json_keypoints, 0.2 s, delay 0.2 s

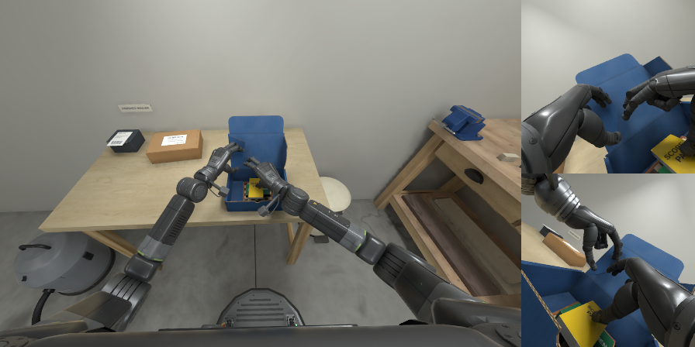R 532 21 957, 59 42 -69, 56 40 73, 87, tips 16 -2 124, 24 99 125, 7 100 125, -10 40 66, -21 39 60. L 573 79 1004, 62 -46 -63, -62 21 -76, 60, tips 15 -9 124, 24 -84 125, 6 -84 125, -10 -40 66, -21 -39 59. Base. Head -1 48. Camera 68 -1 1480, 67 -1 -74, -2 -100 0
{"right": {"points": [461.2, -29.6, 1039.6, 502.5, -0.5, 918.5, 562.2, 41.9, 995.9], "thumb": [16.2, -2.1, 124.2], "index": [23.8, 99.0, 125.4], "middle": [6.5, 100.0, 124.9], "ring": [-9.9, 39.8, 65.8], "little": [-21.0, 38.9, 59.6]}, "left": {"points": [498.9, 135.1, 1080.4, 548.6, 87.6, 974.3, 597.9, 71.2, 1034.6], "thumb": [15.2, -9.3, 124.4], "index": [23.8, -84.3, 125.2], "middle": [6.3, -83.5, 124.9], "ring": [-9.8, -40.3, 65.8], "little": [-21.0, -39.3, 59.2]}, "base": [0.0, 0.0, 0.000], "head": [-0.018, 0.837]}

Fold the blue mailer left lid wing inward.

{"right": {"points": [460.7, -30.7, 1028.6, 499.8, -3.5, 904.1, 564.8, 42.2, 988.6], "thumb": [16.0, -17.5, 119.4], "index": [23.7, 98.9, 125.4], "middle": [6.4, 100.4, 124.9], "ring": [-10.0, 39.9, 65.5], "little": [-21.5, 38.8, 59.7]}, "left": {"points": [466.8, 167.5, 1118.7, 471.4, 111.4, 1005.0, 544.3, 103.4, 1041.5], "thumb": [15.2, -8.8, 124.4], "index": [23.8, -84.5, 125.2], "middle": [6.2, -87.3, 125.5], "ring": [-9.8, -40.3, 65.9], "little": [-21.6, -39.3, 58.4]}, "base": [0.2, 0.2, 0.000]}
